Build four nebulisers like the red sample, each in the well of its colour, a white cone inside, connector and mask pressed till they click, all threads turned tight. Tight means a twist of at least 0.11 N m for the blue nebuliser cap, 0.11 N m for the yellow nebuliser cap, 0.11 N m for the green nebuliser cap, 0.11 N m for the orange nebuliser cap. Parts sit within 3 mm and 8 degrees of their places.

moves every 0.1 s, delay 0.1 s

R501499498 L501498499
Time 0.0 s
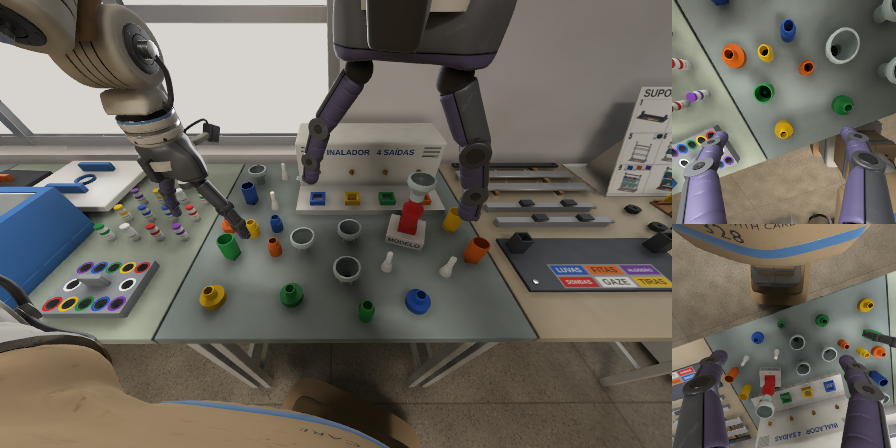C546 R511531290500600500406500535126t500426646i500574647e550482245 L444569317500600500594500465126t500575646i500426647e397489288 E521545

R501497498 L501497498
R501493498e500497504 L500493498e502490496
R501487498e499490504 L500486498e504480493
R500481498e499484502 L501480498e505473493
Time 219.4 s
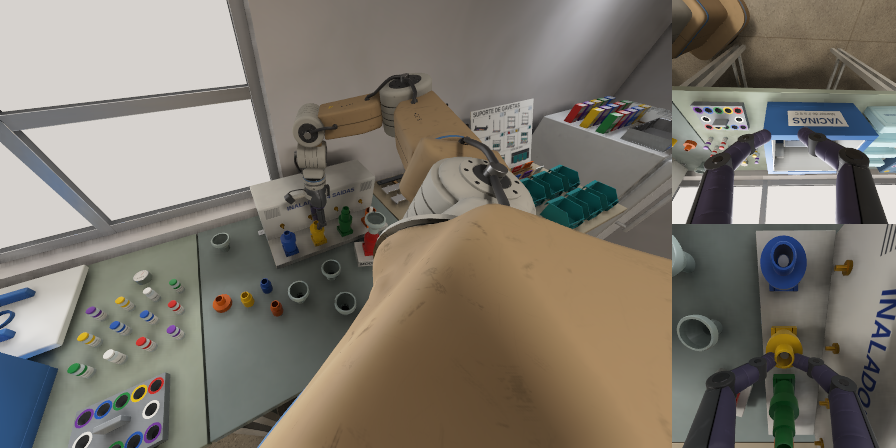C546 R485627374500600500462500592014t500485644i500515645e534537363 L368598191479591536414500450030t500524646i500477646e410535120 E439545

R500499499
Rt500523488i500467481
Rt500508497i500488495
Rt500499500i500501500
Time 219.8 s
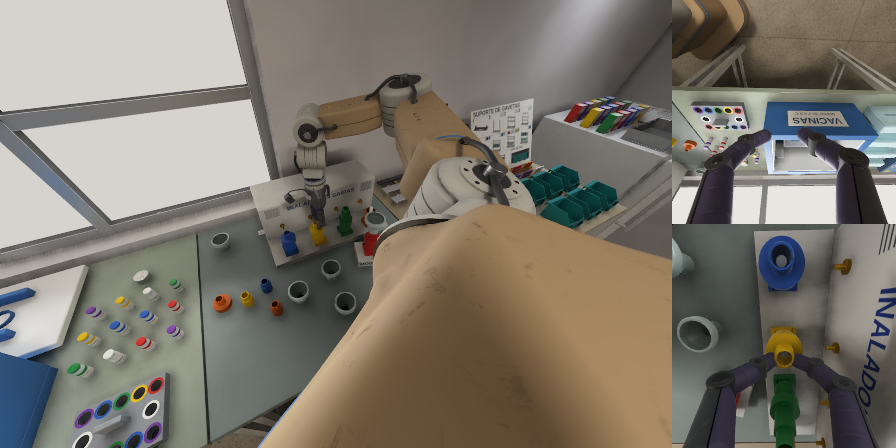C546 R485627374500600500462500592000t500493641i500505641e533537363 L368598191479591536414500450030t500524646i500477646e410535120 E439545

Rt500484504i500517505
Rt500484504i500518505
Rt500489502i500513502
Ri500506501
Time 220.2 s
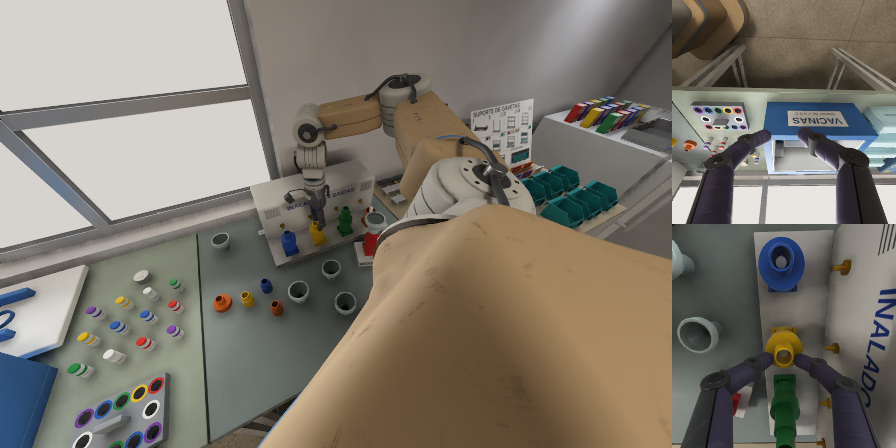C546 R485627374500600500462500593029t500477646i500522646e533537363 L369598191479591536414500450030t500524646i500477646e410535120 E439545

hold
R501498500500498500500
R501498500500492500500
R501498499500483500500
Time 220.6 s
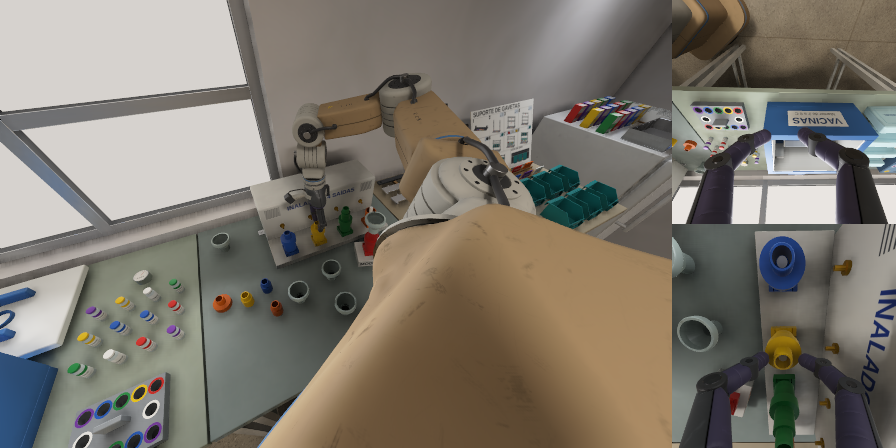C546 R485627374500600500457500590033t500475646i500524646e533537363 L369598191479591536414500450030t500524646i500477646e410535120 E439545

R501499499500469500500e497495500
R501499499500457500500
R501498499500452500500
R501498499500454500500
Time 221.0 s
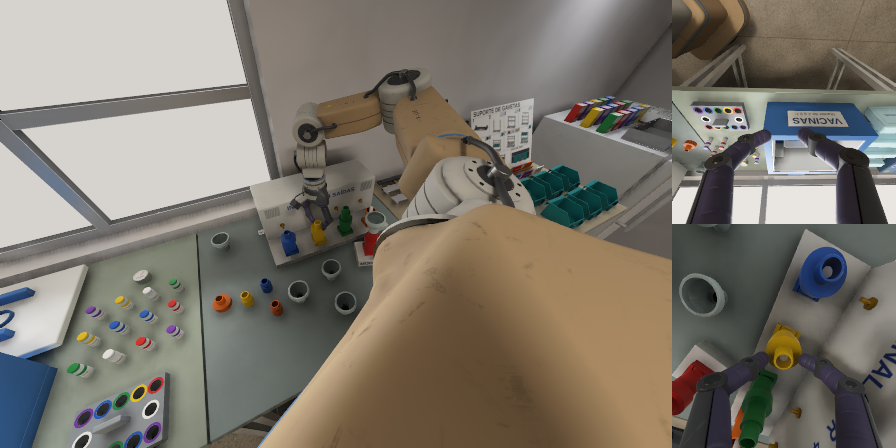C546 R485626374500600500415500553034t500475646i500525646e533536363 L369597191479591536414500450030t500524646i500477646e410534120 E439545

R501499499500471500500
R501499499500489500500
hold
Rt500504500i500495500
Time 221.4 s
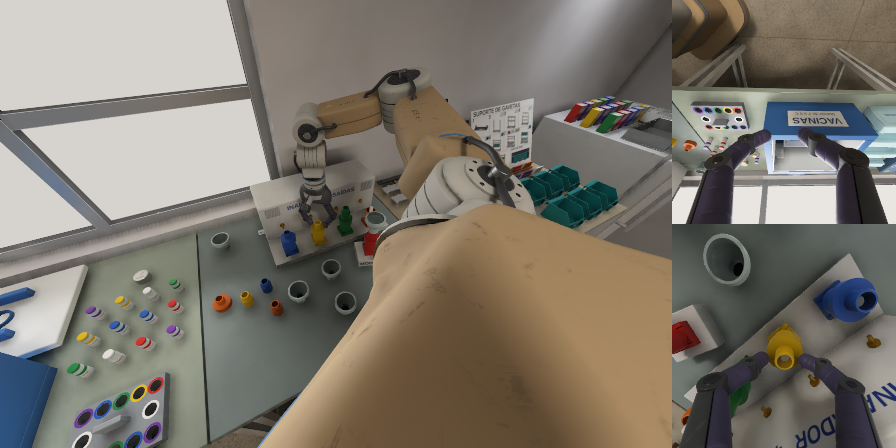C546 R485626373500600500404500528034t500475646i500525646e533535363 L369597191479591536414500450030t500524646i500477646e410534120 E439545

hold
Rt500504500
Rt500504500i500495500
Rt500504500i500495500
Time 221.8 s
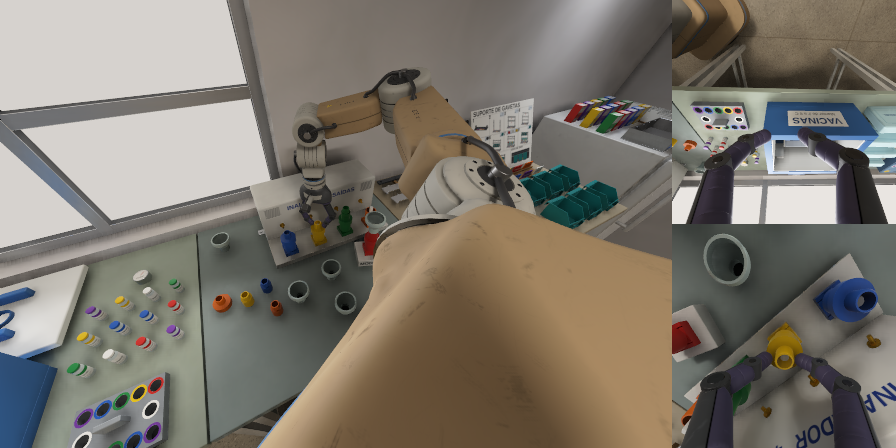C546 R485626373500600500404500529024t500479646i500519646e533535363 L369597191479591536414500450030t500524646i500477646e410534120 E439545

Rt500504500
Rt500504500i500499500
Rt500511496i500483493
Rt500522489i500466481
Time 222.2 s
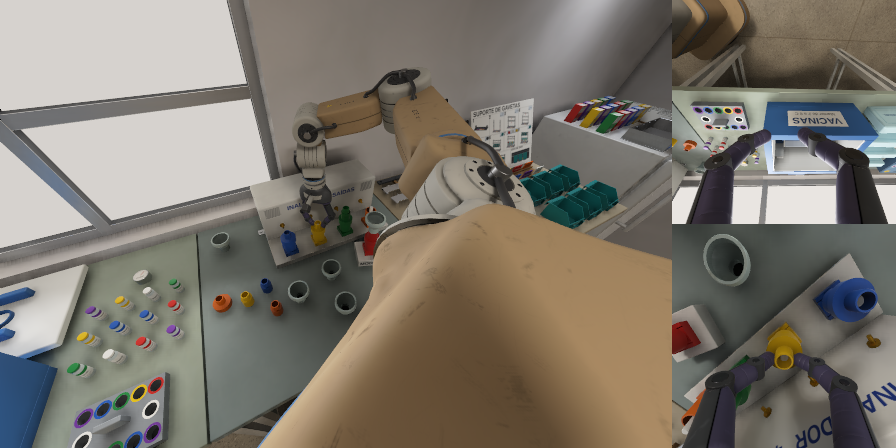C546 R485626373500600500404500529018t500483646i500517647e533535363 L369597191479591536414500450030t500524646i500477646e410534120 E439545

Rt500530482i500454469
R500499500500501500500i500456470
R501500500500508500500t500530483i500456470
R501500499500516500500
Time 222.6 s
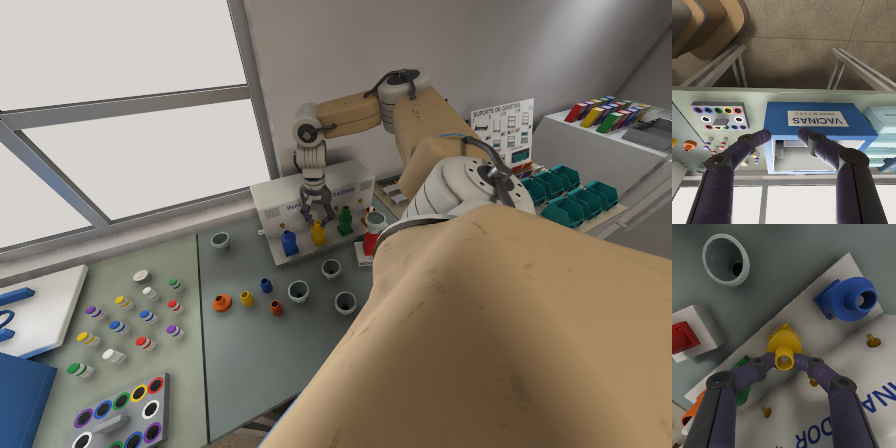C546 R485627374500600500406500533015t500485645i500516646e533536363 L369597191479591536414500450030t500524646i500477646e410534120 E439545

R501500499501524500500
R501500499500529500500e499499501
R501500499500526500500
R500500499500521500500
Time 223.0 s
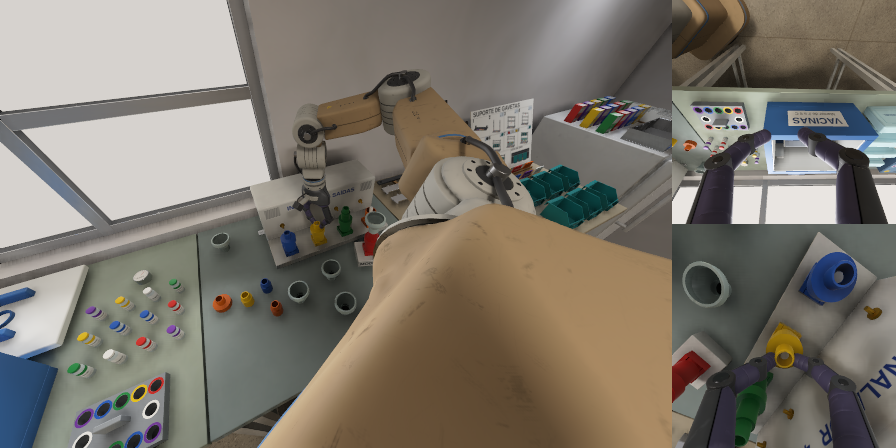C546 R485627374500600500424500565000t500493641i500503641e533536363 L368598191479591536414500450030t500524646i500477646e410535120 E439545

R500499499500511501500i500469478
Rt500522487
R500499499t500495505i500506506
R500499499500500500500i500505506
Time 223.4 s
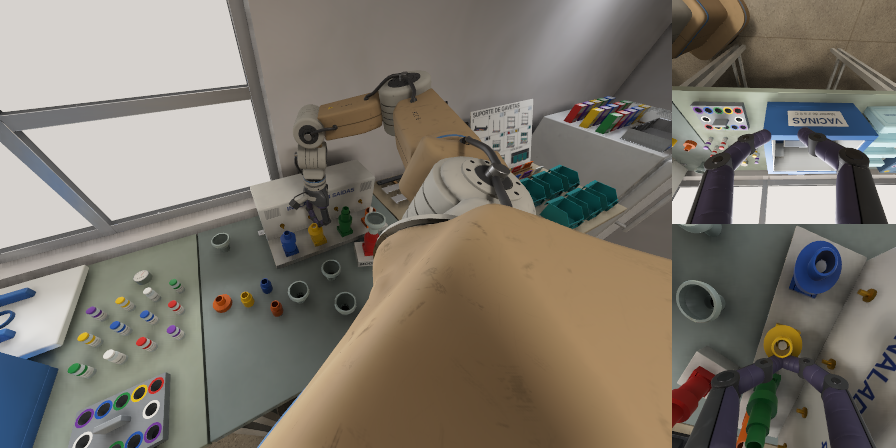C546 R485627374500600500431500573000t500493642i500504642e533537363 L368598191479591536414500450030t500524646i500477646e410535120 E439545

R500499499500499500500t500497504i500503504
R500500499500492500500t500501502i500499502
R500499499500483500500t500502501
R501500499500468500500t500503501i500502501
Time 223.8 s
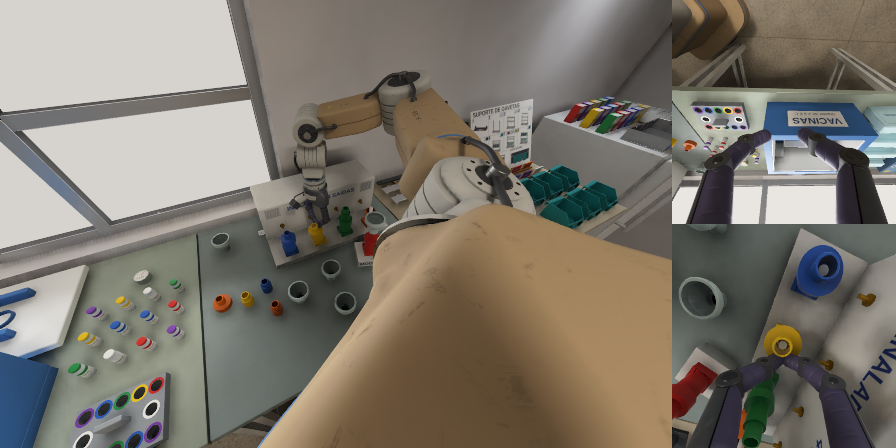C546 R485627374500600500423500564000t500492646i500505646e533536364 L368598191479591536414500450030t500524646i500477646e410535120 E439545

R501500499500459500500t500507496i500489494
R501500499500470500500t500520489i500470481
R500501498500489500500t500521487i500466478
R501501498500505500500t500521487i500466477
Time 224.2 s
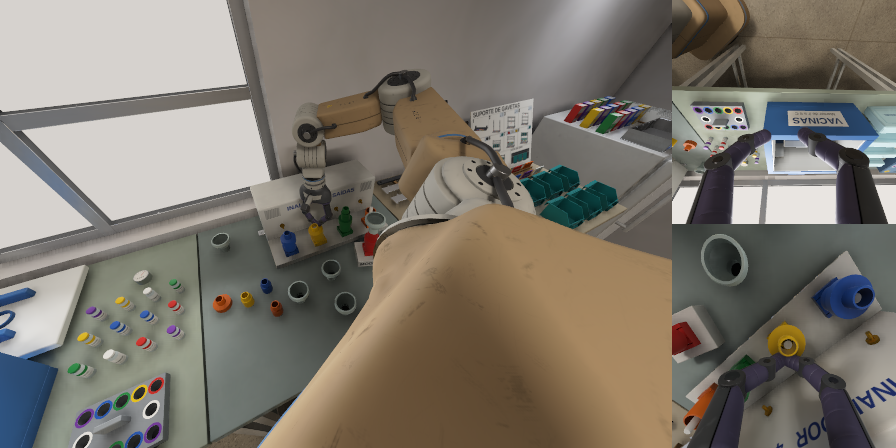C546 R485627374500600500405500530000t500495645i500505646e533536363 L368598191479591536414500450030t500524646i500477646e410535120 E439545

R501502498500515500500t500522487i500466477
R501502498500524500500i500465476e497499500
R501502498500528500500t500521487i500465476
R502501498500526500500t500522486i500465475
